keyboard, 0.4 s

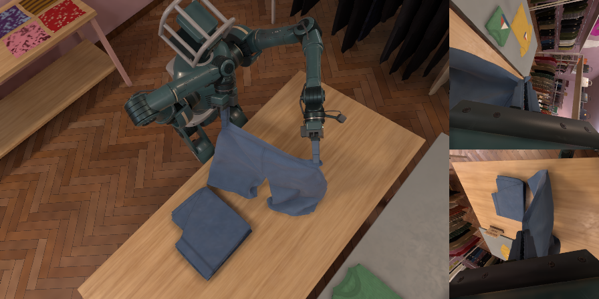R -116 948 638, -7 87 -49, 44 47 77, 4. L 182 944 465, -3 44 -90, -25 -87 -42, 4. Base. Camera 2135, -11 87 48, 99 12 0

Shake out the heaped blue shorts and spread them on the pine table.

R> d19 f25 w30 i2 e2 j2 z2 L> d17 f25 w29 i2 l2 x4
